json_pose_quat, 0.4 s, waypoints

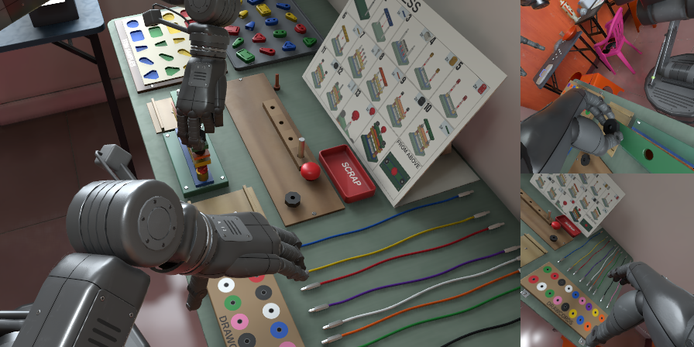R 438 -256 246, 0 0 -100, 97 25 0, 96, tips 15 -12 123, 21 106 124, 4 106 125, -13 107 122, -28 104 102. L 452 107 138, 0 -1 -100, 47 88 0, 21, tips 24 -28 125, 24 -65 125, 5 -64 125, -10 -43 55, -22 -42 50. Camera 377 -574 784, 18 64 -74, 96 -28 -1
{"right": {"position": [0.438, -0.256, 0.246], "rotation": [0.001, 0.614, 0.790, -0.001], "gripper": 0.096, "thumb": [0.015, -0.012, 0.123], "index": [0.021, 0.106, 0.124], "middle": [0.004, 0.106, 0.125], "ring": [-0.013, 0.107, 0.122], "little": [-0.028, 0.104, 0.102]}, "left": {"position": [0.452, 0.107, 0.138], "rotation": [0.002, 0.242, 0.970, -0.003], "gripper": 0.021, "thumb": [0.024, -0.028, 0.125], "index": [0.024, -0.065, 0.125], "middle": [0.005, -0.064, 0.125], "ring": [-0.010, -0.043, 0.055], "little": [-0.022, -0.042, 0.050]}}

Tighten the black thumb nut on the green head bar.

{"left": {"position": [0.450, 0.107, 0.139], "rotation": [0.000, 0.246, 0.969, 0.001], "gripper": 0.031, "thumb": [0.022, -0.021, 0.124], "index": [0.025, -0.072, 0.125], "middle": [0.004, -0.070, 0.124], "ring": [-0.010, -0.042, 0.057], "little": [-0.022, -0.041, 0.051]}}
